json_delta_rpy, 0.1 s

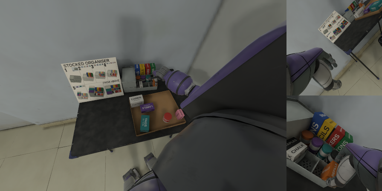R 472 -440 830, 5 -5 -100, 88 -48 7, 31, tips 15 14 124, 15 75 125, 6 45 63, -10 43 55. L 176 455 881, 27 3 -96, -81 54 -21, 40, tips 15 -19 124, 24 -74 125, 6 -75 125, -10 -40 66. Base. Head -35 55. Camera 74 -41 1416, 47 -33 -82, -57 -82 0

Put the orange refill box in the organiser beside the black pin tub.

{"right": {"position": {"x": 0.4, "y": -0.2, "z": -3.7}, "rotation": {"roll": 0.3, "pitch": 0.1, "yaw": -0.1}, "grip": 0.17, "thumb": {"thumb_x": 0.3, "thumb_y": -1.4, "thumb_z": 0.4}, "index": {"index_x": -0.4, "index_y": 1.0, "index_z": 0.1}}}
